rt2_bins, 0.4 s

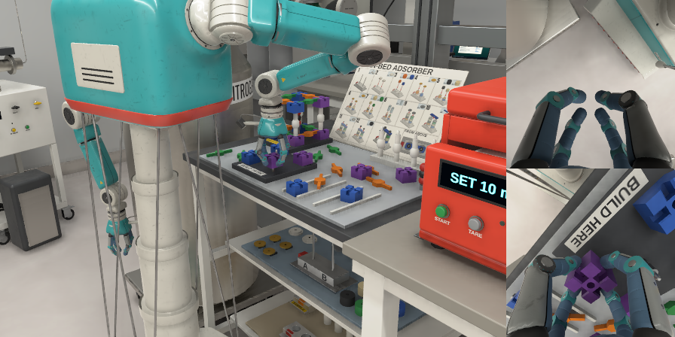R 258 -201 920, 0 1 -100, 97 -26 0, 34, tips 0 -24 122, 24 0 122, 0 24 122, -24 0 122. L 82 341 532, 0 0 -100, 0 -100 0, 20, tips 0 17 123, 17 0 123, 0 -17 123, -17 0 123. Base. Camera -755 -1005 1361, 71 62 -34, 64 -76 -4

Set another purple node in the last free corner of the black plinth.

0 128 128 121 128 127 128 216 128 128 128 128 128 128 128 128 128 128 128 128 128 128 128 128 128 128 215 128 128 128 128 128 128 128 128 128 128 128 128 128 128 128
